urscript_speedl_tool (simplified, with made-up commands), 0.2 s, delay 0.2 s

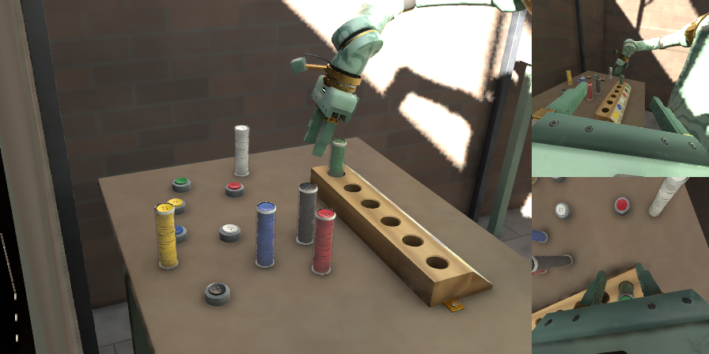R 104 446 996, -32 95 -5, -17 0 98, 52. L 435 293 571, -60 7 80, 80 10 59, 110. Base. Camera 562, 1 46 89, 100 -2 0

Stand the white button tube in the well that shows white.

right: speedl(in_tool([0.165, 0.167, 0.024, -0.08, 0.07, 0.19]), a=5)
right: rq_move(135)
left: speedl(in_tool([0.000, 0.000, 0.000, 0.00, 0.00, 0.00]), a=5)
left: rq_move(0)
set_base([0.000, 0.000, 0.00])
